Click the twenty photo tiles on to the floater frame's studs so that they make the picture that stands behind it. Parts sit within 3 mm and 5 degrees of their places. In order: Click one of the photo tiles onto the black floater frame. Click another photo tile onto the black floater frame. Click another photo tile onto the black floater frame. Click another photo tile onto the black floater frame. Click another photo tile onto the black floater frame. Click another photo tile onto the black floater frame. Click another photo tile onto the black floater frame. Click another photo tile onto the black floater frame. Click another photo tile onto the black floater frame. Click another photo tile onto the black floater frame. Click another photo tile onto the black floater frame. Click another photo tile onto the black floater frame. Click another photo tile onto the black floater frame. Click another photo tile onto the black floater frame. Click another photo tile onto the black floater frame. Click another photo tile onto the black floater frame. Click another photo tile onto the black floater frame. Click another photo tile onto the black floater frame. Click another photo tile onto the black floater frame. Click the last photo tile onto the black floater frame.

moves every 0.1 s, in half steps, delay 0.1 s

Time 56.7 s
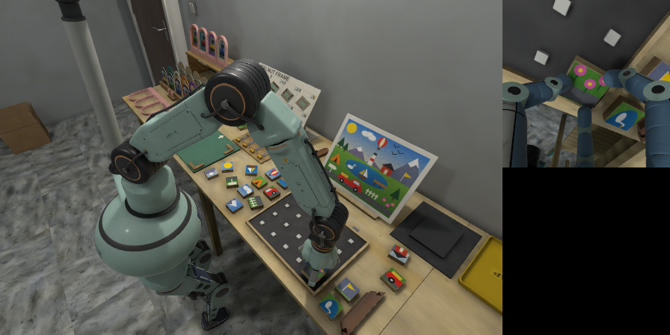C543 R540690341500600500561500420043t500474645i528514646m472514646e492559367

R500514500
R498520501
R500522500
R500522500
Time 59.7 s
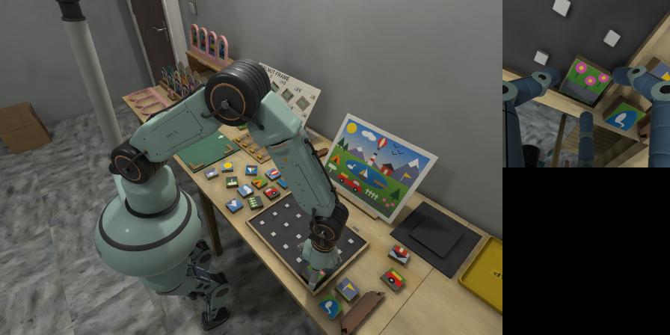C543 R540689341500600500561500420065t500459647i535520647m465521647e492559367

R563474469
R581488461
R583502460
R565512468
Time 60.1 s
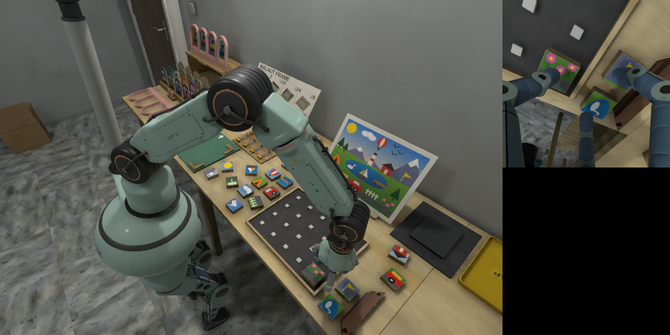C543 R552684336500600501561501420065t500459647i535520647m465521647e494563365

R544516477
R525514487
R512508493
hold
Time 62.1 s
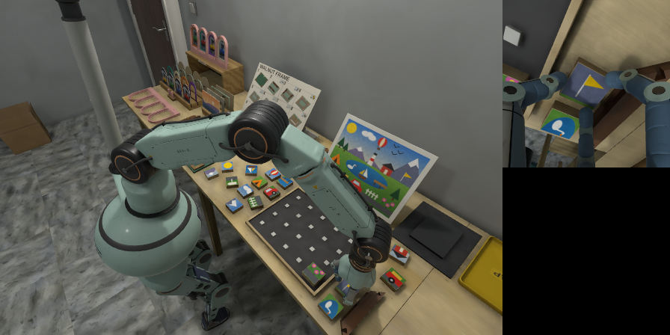C543 R563694331500600500561500420047t500469646i528515646m472516646e501578361

Rt500507498
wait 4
R500500500
R500498500
hold
R500496500
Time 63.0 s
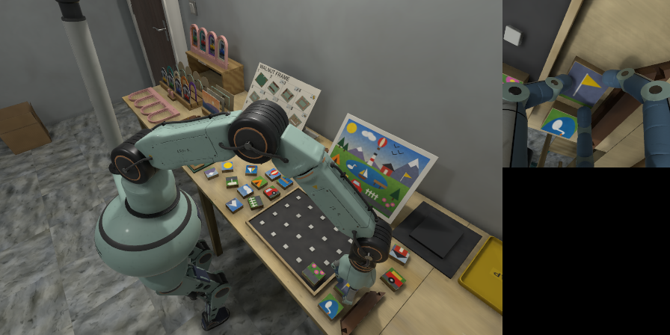C543 R563694331500600500561500420042t500474645i527513647m472513646e501578361

R500490500
R500482500
R500472500
R500468500
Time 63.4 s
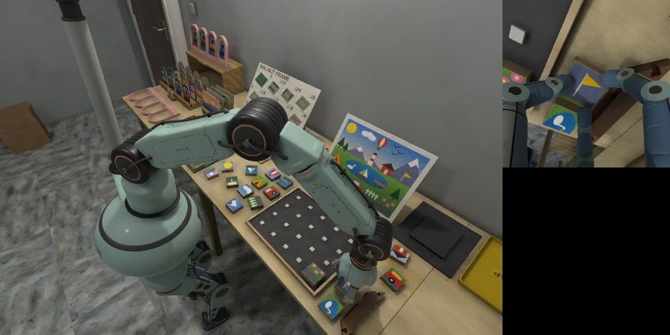C543 R563691331500600500561500420042t500474645i527513647m472513646e501576361

R500472500
R500480500
R500488500
hold
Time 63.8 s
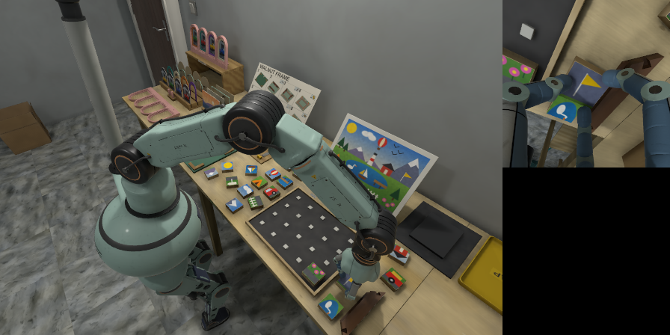C543 R563686331500600500561500420042t500474645i527513647m472513646e499573362

R500498500
hold
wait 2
R500492518
R503484539
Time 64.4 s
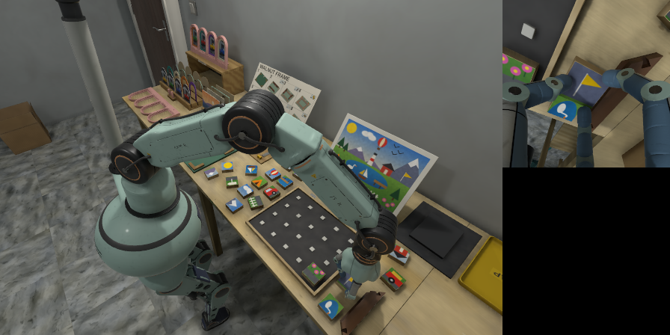C543 R562685331500600500560500420042t500474645i527513647m472513646e499572362

R503482566
R504488584
R505500590
R505512586
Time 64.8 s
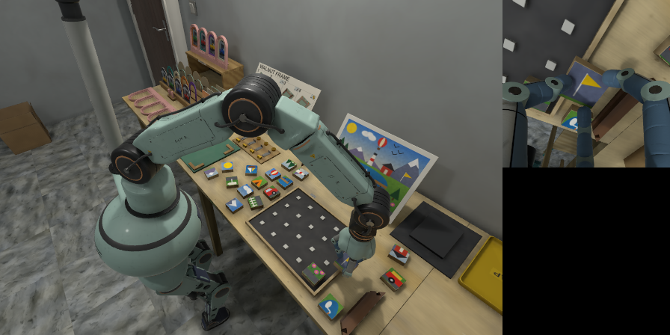C543 R563682346500600500561500420042t500474645i527513647m472513646e499568369

R502520564
R501522545
R501516522
R501508511
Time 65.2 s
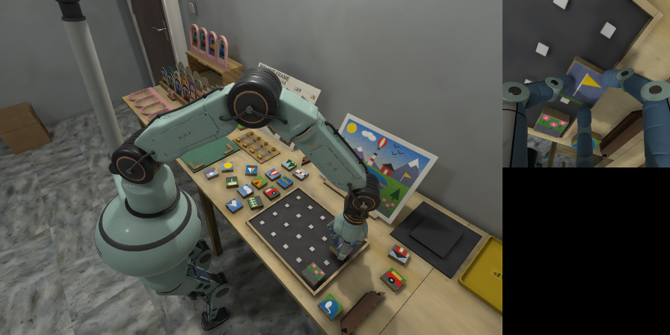C543 R564686359500600500561500420042t500474645i528513647m472513646e500568377

hold
hold
hold
R500508500500498500500
R499516498
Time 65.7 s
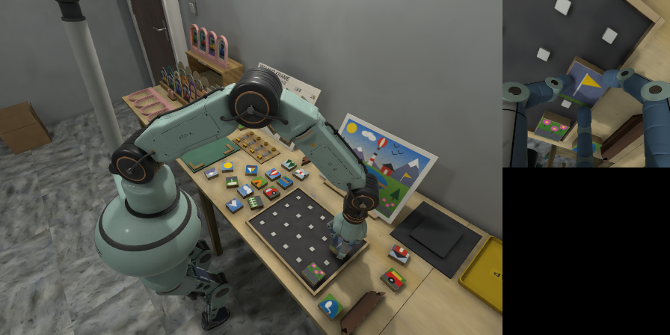C543 R564687359500600500561500420042t500474645i528513647m472513646e500568377

R499516498500498500500
R500512500
R500512500
R500514500
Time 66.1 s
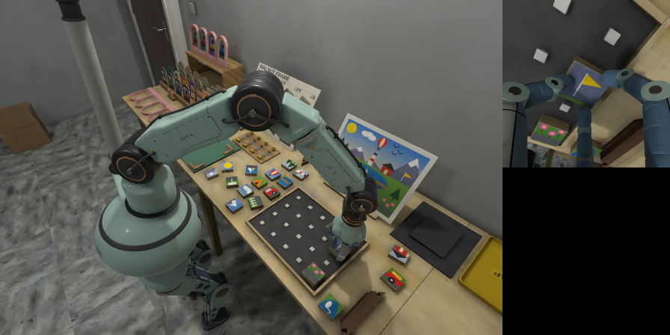C543 R564690359500600500562500421042t500474645i528513647m472513646e501570377

R500516500
R500520500
R500522500
R500526500
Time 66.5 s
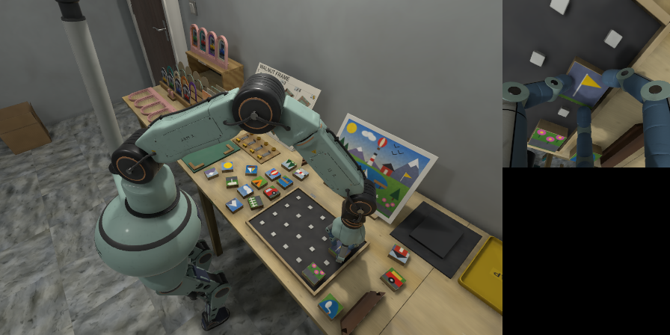C543 R564692359501600500562500421042t500474645i528512647m472513646e502571377

R498526501
R498524501
R500516500
R499504498
R498498501
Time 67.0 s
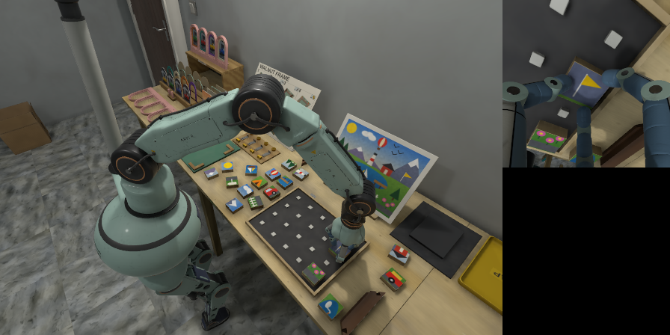C543 R564692359501600500562500421043t500473645i528512646m472513646e502572377

R498494501
hold
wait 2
Rt500502499i488497496m511497497
R500494500t500495501i496501498m504501499
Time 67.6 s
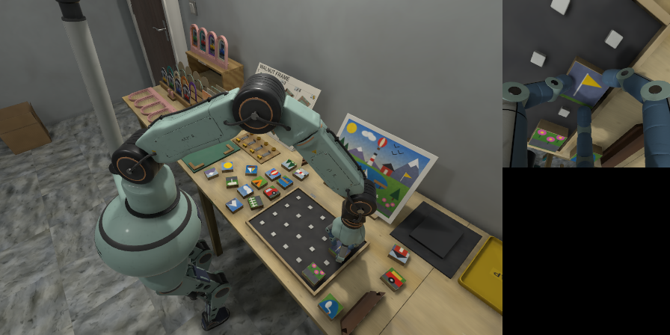C543 R564692359500600500562500421042t500474645i528512647m472513646e502571377

Rt500488501i505506499m496506500
Rt500485502i508508500m493508500
Ri509508500m492507500
Ri505504500
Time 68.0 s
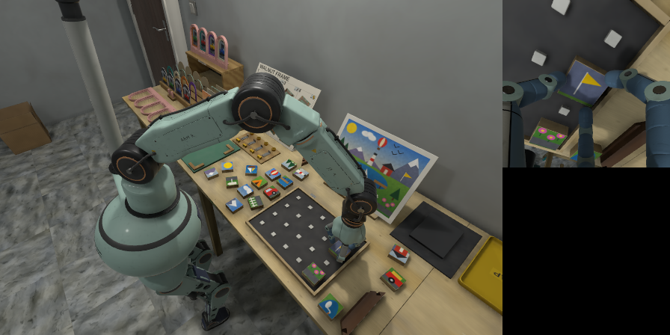C543 R564691359500600500562500421054t500464646i530516646m470517646e502571377

hold
Rm499500500
hold
R500496500
R500486500
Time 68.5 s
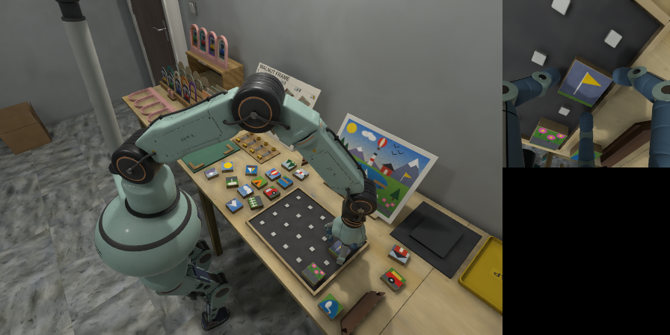C543 R564691359500600500562500421066t500459647i535520646m464521646e502571377

R499474498
R491474516
R475480547
R459484576500502500500
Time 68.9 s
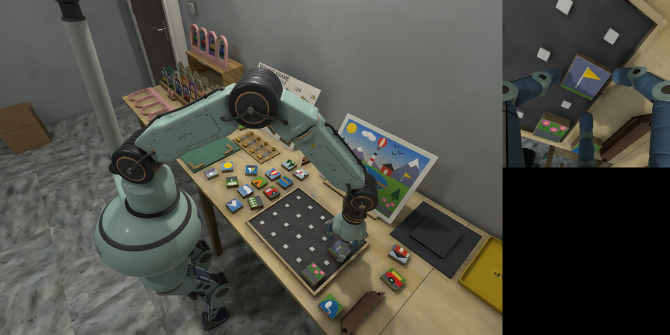C543 R563687361500600500562500421066t500459647i535520646m464521646e500567378

R449484595
R444486604500502500500
R442490608
R442494608501502502500
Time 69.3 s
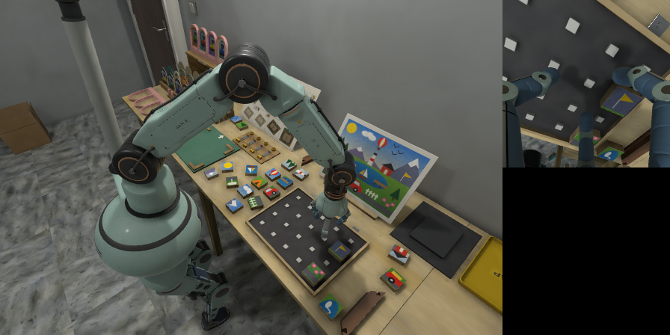C543 R553683380501600500561499421066t500459647i535520646m464521646e494558389

R442498608501504502500
R443500605
R444500607
R444500604501502502500
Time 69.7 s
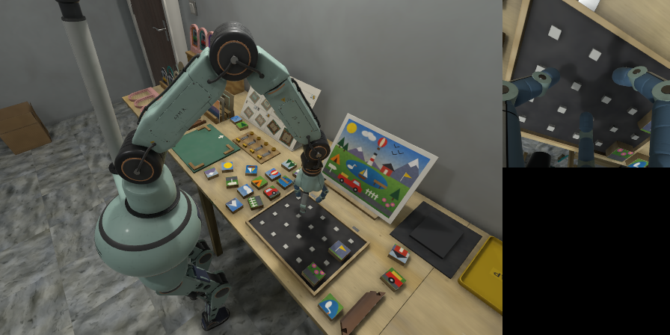C543 R541683404500600499559499419066t500459647i535520646m464521646e488551401

R443502605
R443506610503502501500
R444510607502502499500
R446512599
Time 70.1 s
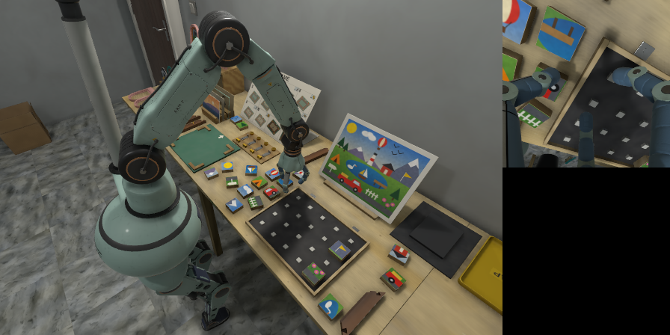C543 R528683427500600499558499419066t500459647i535520646m464521646e482549413

R451514587501502502500
R462514570
R472510553503502501500
R484506533
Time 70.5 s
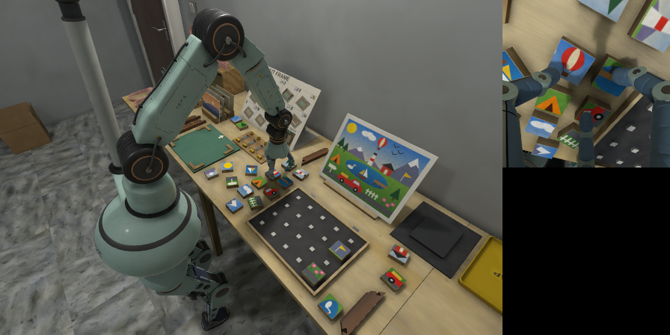C543 R518686446500600499557499418066t500459647i535520646m464521646e478550424

R491504518
R497502506
hold
hold
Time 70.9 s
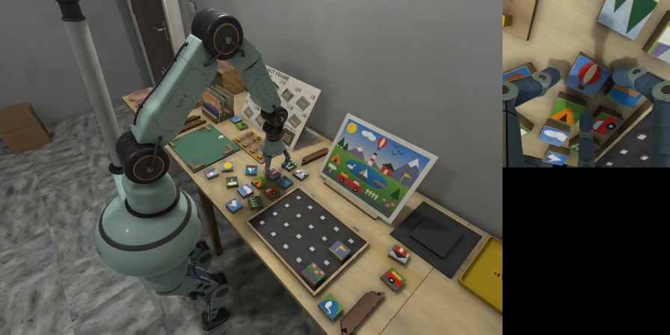C543 R516687451500600500556500417066t500459647i535520646m464521646e477551426

R500500500
hold
R500506500
R501518497500502500500
R501526497
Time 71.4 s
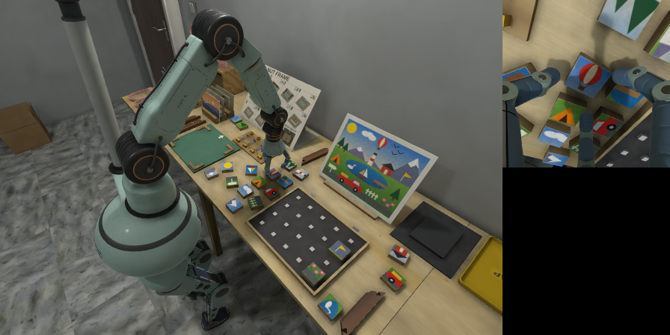C543 R516688451500600500556500417066t500459647i535520646m464521646e478551426

R502526499
R500522500
R499516498
R500508500
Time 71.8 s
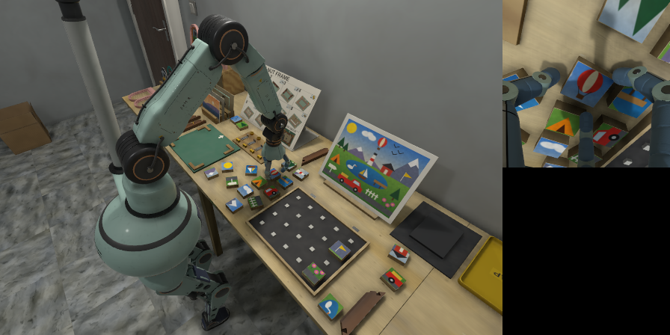C543 R516693451500600500556500417066t500459647i535520646m464521646e480555428

hold
R500500500
Rt500506500i495497500m505497500
Rt500512500i490494500m510494500
Rt500512500i490494500m510494500
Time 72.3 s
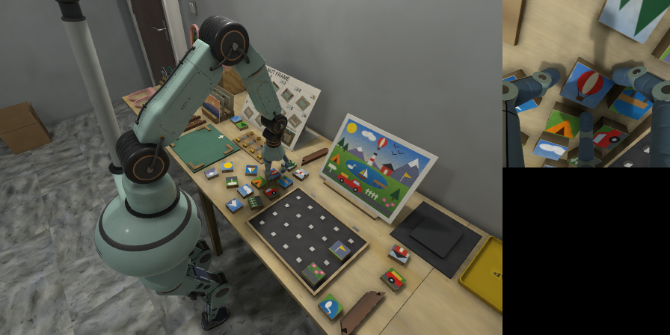C543 R516694451500600500556500417064t500460647i535520646m465520646e481555428

Rt500506500i491495500m509495500
Rt500504500i499500500m501500500
Rt500503499i496498499m505498499
Rt500506498i492496497m509496497
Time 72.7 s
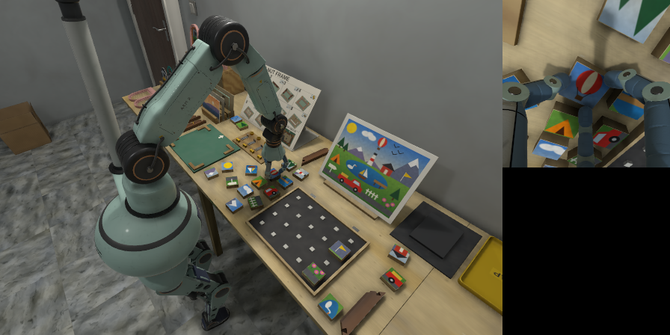C543 R516694451500600500556500417045t500471647i528515647m472515647e481555428

Rt500507497i488494496m512494496
hold
Ri488496496m512496496
hold
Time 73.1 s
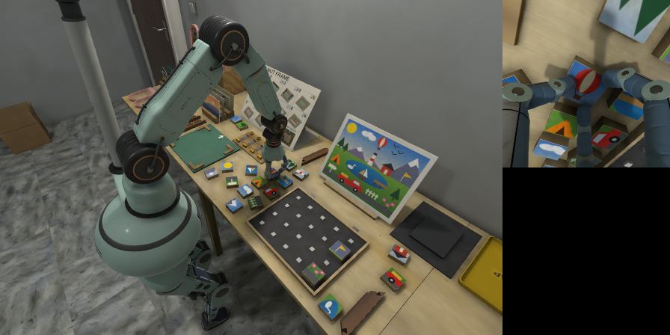C543 R516694451500600500556500417039t500478644i528512647m472512647e481555428

hold
hold
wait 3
R500498500
R500496500
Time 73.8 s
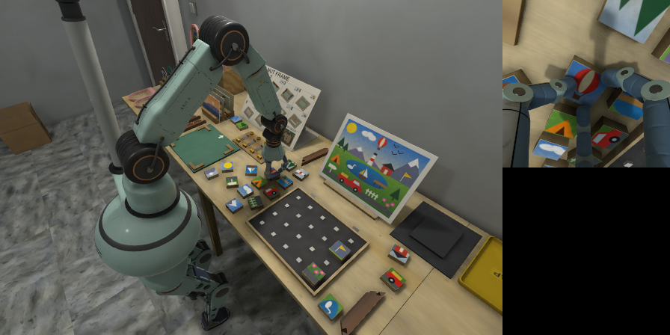C543 R516694451500600500556500417038t500479644i528511646m472512647e481555428

R500496500
R500490500
R500482500
R500474500
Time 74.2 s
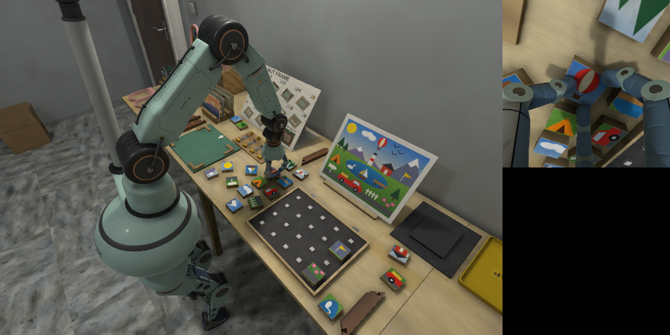C543 R516693451500600500556500417038t500479644i528511646m472512647e480554428

R500468500
R500472500
R500480500
R500488500
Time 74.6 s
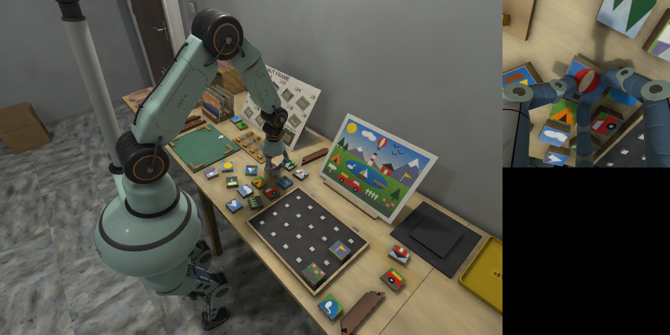C543 R516687451500600500556500417038t500479644i528511646m472512647e477550426

hold
R500498500
R500498500
hold
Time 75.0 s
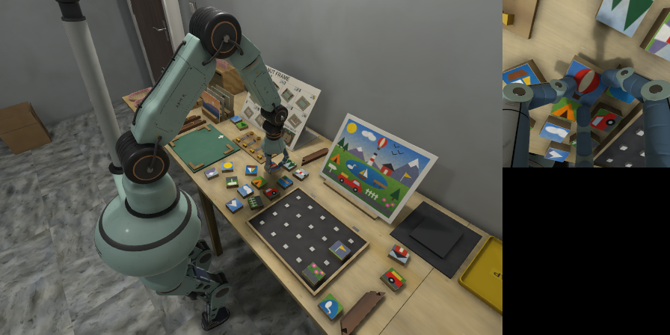C543 R516685451500600500556500417038t500479644i528511646m472512647e476549425

hold
R512496484
R526492464
R542488442500498500500
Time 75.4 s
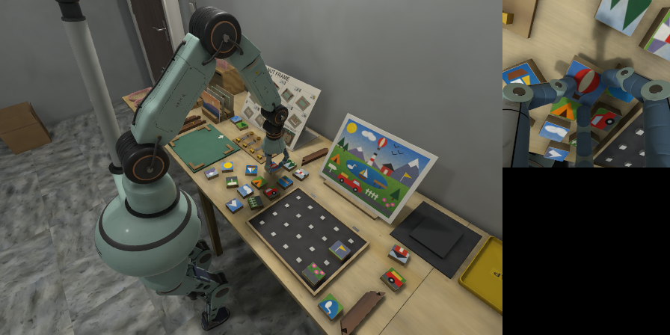C543 R517685450500600500556500417038t500479644i528511646m472512647e477549425

R554486426
R567488413
R573492403498498501500
R574498400
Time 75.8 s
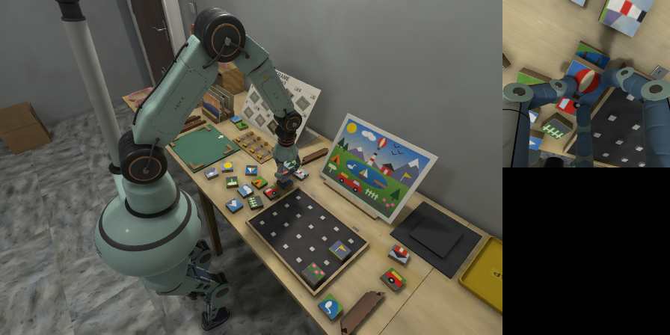C543 R528682434500600501556500417038t500479644i528511646m472512647e481549416

R574500400499498498500
R572504401499496498500
R571508403
R566514411
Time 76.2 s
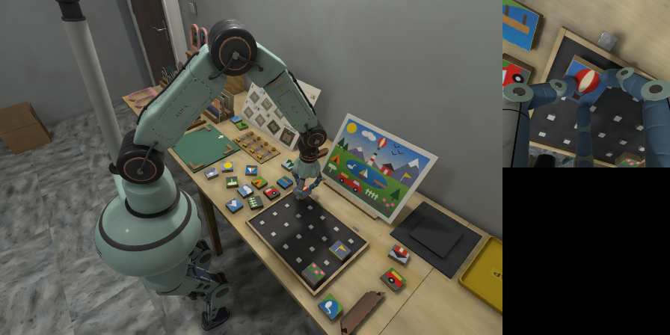C543 R543682412500600500558501419038t500479644i528511646m472512647e488553405

R556516423499498498500
R541516444
R528512463
R516506478
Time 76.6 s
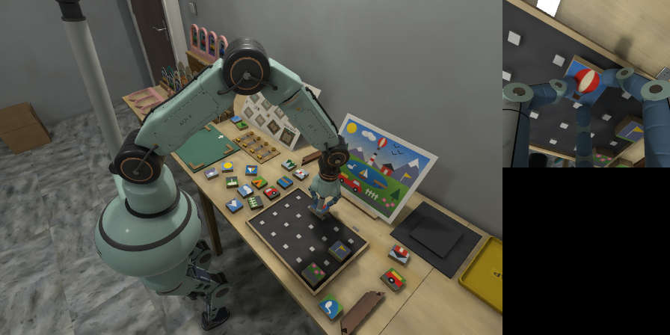C543 R556685396500600501559501420038t500479644i528511646m472512647e496560396

R508502489
R503502496
hold
hold
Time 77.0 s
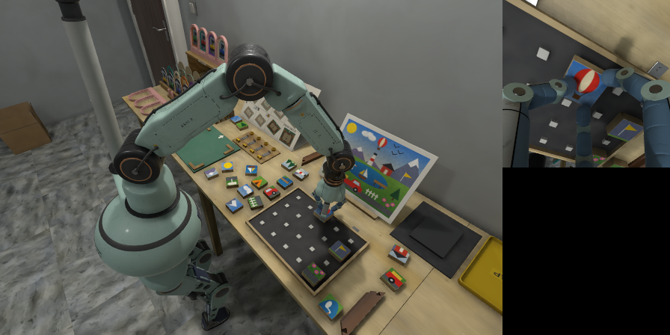C543 R558686392500600500559500420038t500479644i528511646m472512647e497562395

hold
R500510500500498500500
R500518500
R500518500
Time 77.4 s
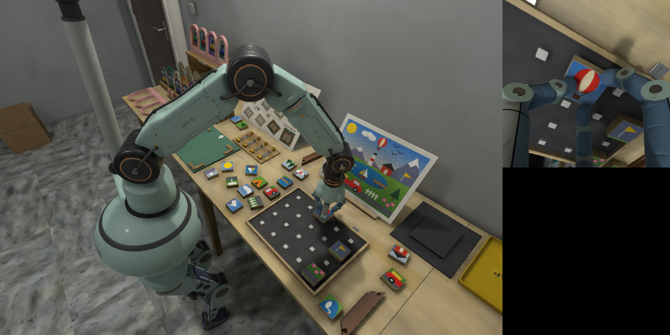C543 R558688392500600500560500420038t500479644i528511646m472512647e497562395

R500514500
R500512500
R500512500
R500516500
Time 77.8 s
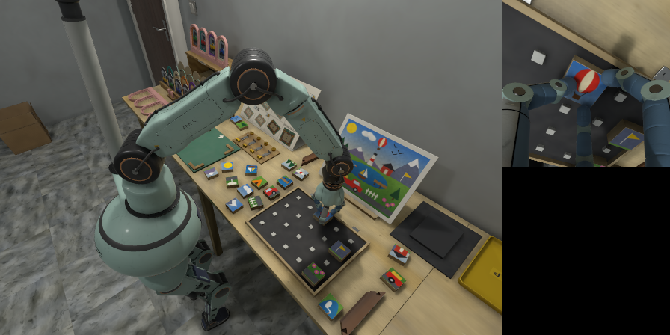C543 R558691392500600500560500420038t500479644i528511646m472512647e499564395

R500518500
R500520500
R500524500
R498524501
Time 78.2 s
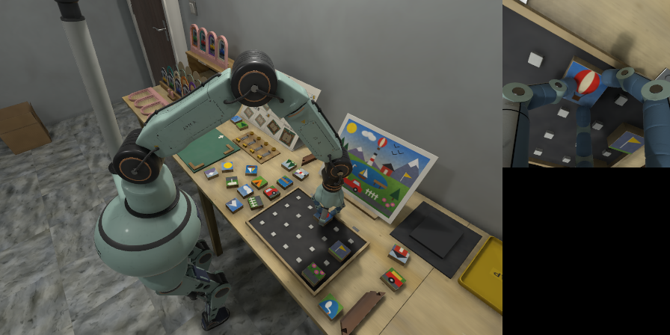C543 R558692392501600500560500420038t500480643i528511646m472512646e500565395

hold
R500512500
R500502500
R498496501
R498492501
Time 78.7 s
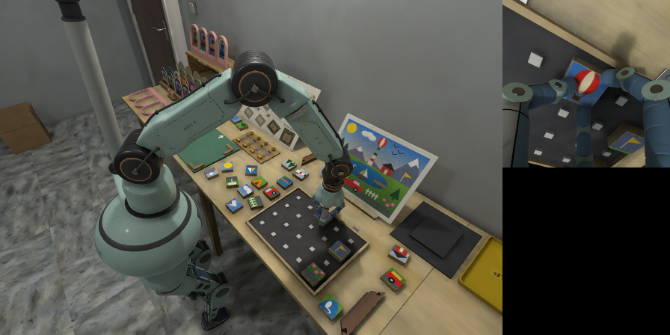C543 R558692392500600500560500420038t500480643i528511646m472512646e500565395

R500492500
hold
hold
Rt500499500i494499498m510498496
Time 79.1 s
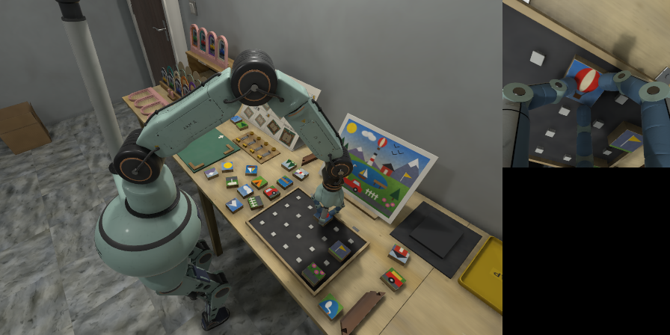C543 R558691392500600500560500420029t500480644i520510644m477511645e499565395

Rt500494503i505503503m497503502
hold
Rt500489502i511507503m489506503
Rt500484501i515509502m485508502
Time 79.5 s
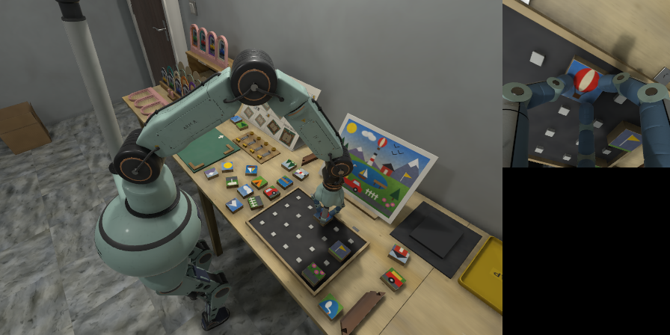C543 R558691392500600500560500420034t500474646i522512646m478513646e499565395

R500498500i512507501m487507501
Ri508505500
hold
hold
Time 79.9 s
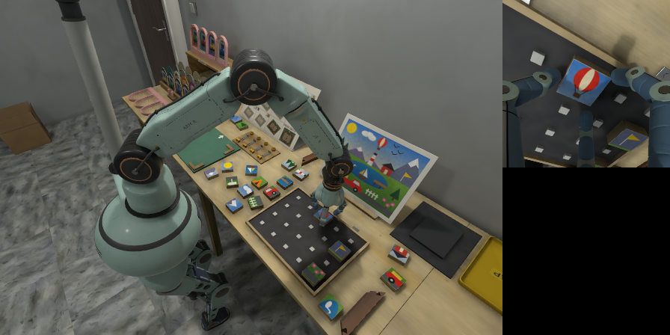C543 R558691392500600500560500420064t500460647i534520647m465520647e499564395

hold
R500498500
R500492500
R500480500
R495472503
R473474521
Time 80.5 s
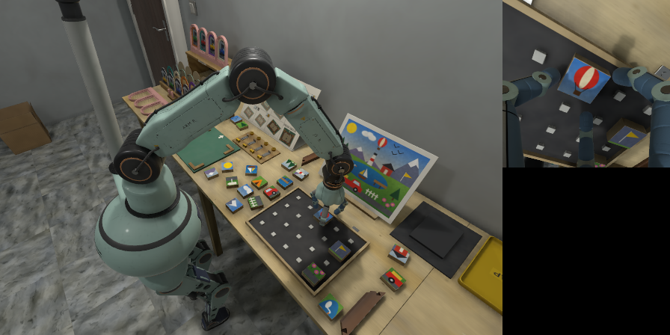C543 R558689392500600500560500420066t500459647i535521647m465520647e498563395

R448480543
R427484559
R416486567
R410490573501498502500
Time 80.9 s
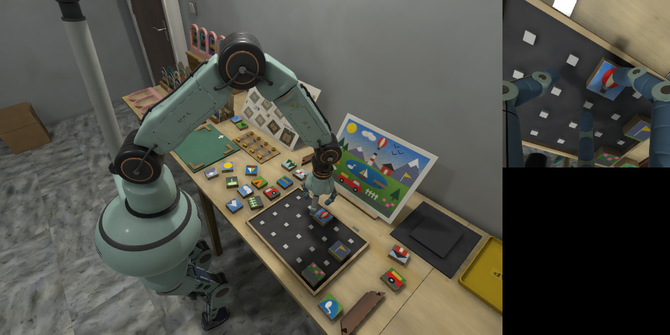C543 R548684401501600500560500420066t500459647i535521647m465520647e492555399

R408494574
R410498573
R411500572501498502500
R410504573
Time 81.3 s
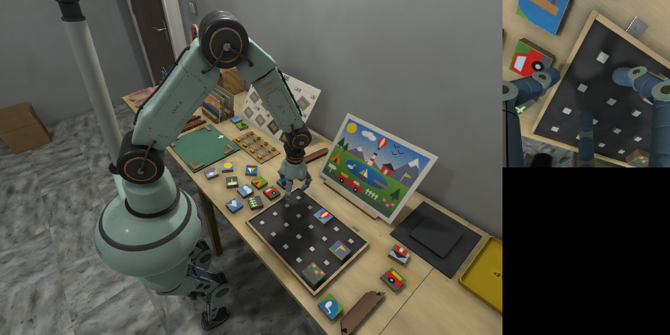C543 R528682417501600500561500421066t500459647i535521647m464520647e482547408

R410508573
R420512563
R432516554
R450514542501498502500
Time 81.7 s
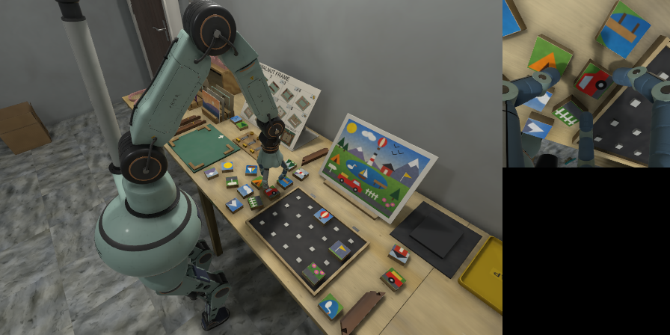C543 R509684432500600500562500421066t500459647i535521647m464520647e474544416

R466510529
R479506516
R490504507
R497502504
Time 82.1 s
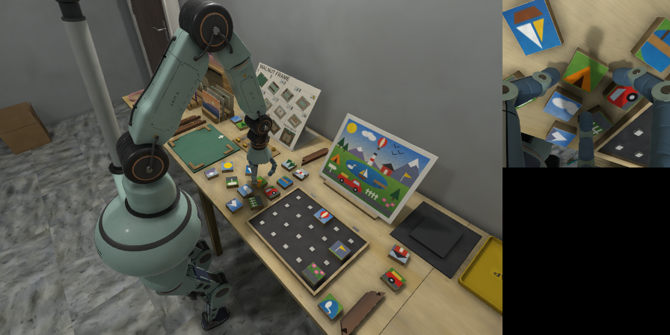C543 R501686439500600500562500422066t500459647i535521647m464520647e472544421

hold
R500500500
hold
R500502500
R503514501
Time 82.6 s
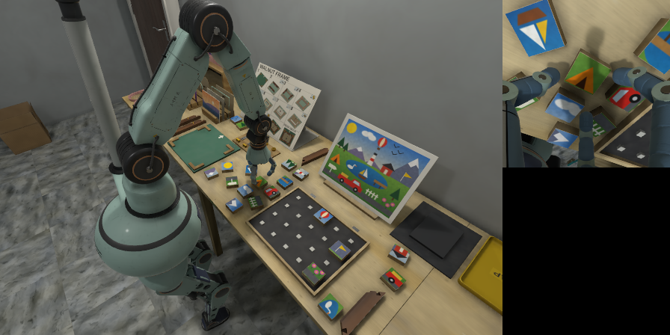C543 R501687439500600500562500422066t500459647i535521647m464520647e472544421

R503528501
R503532501
R500526500
R500518500
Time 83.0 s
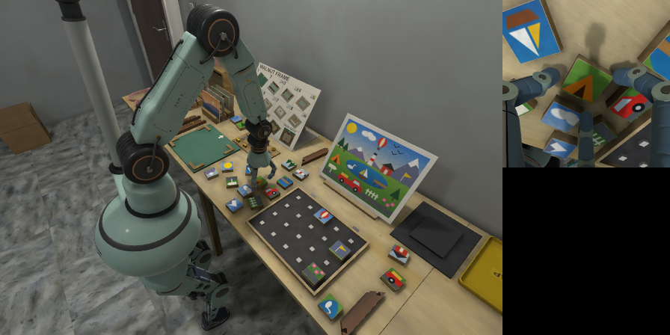C543 R501692439500600500562500422066t500459647i535521647m464520647e475548423

R500512500
hold
hold
Rt500506500i495497500m505497500
Rt500512500i490494500m511494500
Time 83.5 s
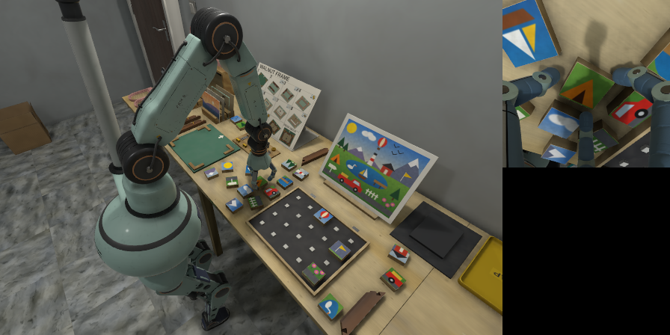C543 R501694439500600500562500422066t500459647i535521647m464520647e477550424

Rt500513500i490494500m511494500
Rt500502499i498499499m502499499
Rt500505498i493496498m507496498
Rt500507497i489494496m511494496
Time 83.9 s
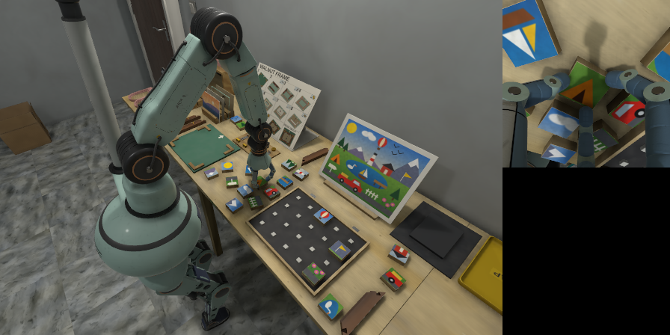C543 R501694439500600500562500422046t500471647i528516647m472516647e477550424

Rt500509498i488493496m512493496
hold
hold
hold
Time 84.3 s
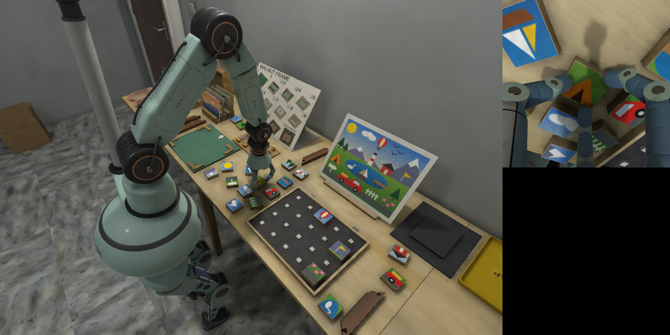C543 R501694439500600500562500422043t500474646i528514646m472514646e477550424

hold
R500500500t500505498
R500498500
hold
R500496500
R500490500
